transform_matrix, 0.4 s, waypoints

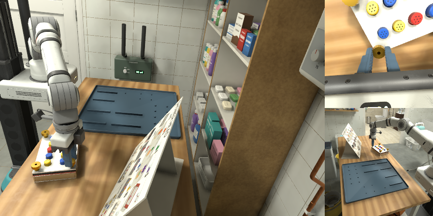R 406 -639 77, 0 0 -100, 9 100 0, 23. Base. Camera 643 -1196 614, 4 86 -50, 99 1 10
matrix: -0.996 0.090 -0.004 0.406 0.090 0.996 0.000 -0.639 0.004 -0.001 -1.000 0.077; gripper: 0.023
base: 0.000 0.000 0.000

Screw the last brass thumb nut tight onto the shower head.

matrix: -0.633 0.774 -0.002 0.407 0.774 0.633 -0.001 -0.640 0.001 -0.002 -1.000 0.077; gripper: 0.018
